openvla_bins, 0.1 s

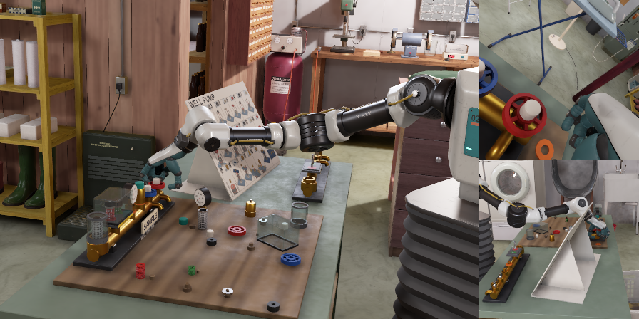R -215 83 1687, -4 96 28, -98 -10 19, 24, tips 16 20 107, 17 74 108, 6 44 74, -10 40 66, -22 39 59. Base. Camera 1482, 4 -96 -28

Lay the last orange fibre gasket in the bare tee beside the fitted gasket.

128 129 129 128 128 128 64 128 128 128 128 128 128 128 128 128 128 128 128 128 128 128 128 128 128
